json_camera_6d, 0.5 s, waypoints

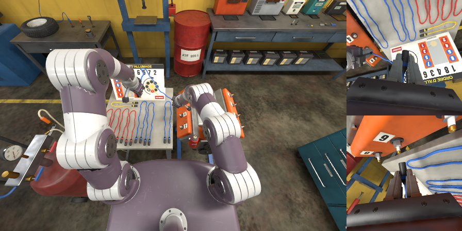R 14 -108 1000, -21 -7 98, -46 89 -4, 14. L -200 -130 754, -1 19 98, -89 -45 8, 15. Base. Head 0 57. Camera 1745, 0 -54 -84
{"right": {"position": [0.014, -0.108, 1.000], "rotation": [0.863, 0.456, 0.219, -0.460, 0.887, -0.036], "gripper": 0.014}, "left": {"position": [-0.200, -0.130, 0.754], "rotation": [-0.454, 0.874, -0.171, -0.891, -0.447, 0.080], "gripper": 0.015}, "base": [0.000, 0.000, 0.000], "head": [0.001, 0.999]}

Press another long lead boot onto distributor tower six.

{"right": {"position": [0.020, -0.108, 1.015], "rotation": [0.863, 0.456, 0.219, -0.460, 0.887, -0.036], "gripper": 0.000}, "left": {"position": [-0.200, -0.130, 0.754], "rotation": [-0.442, 0.882, -0.167, -0.897, -0.435, 0.075], "gripper": 0.000}, "base": [0.000, 0.000, 0.000], "head": [0.001, 0.999]}
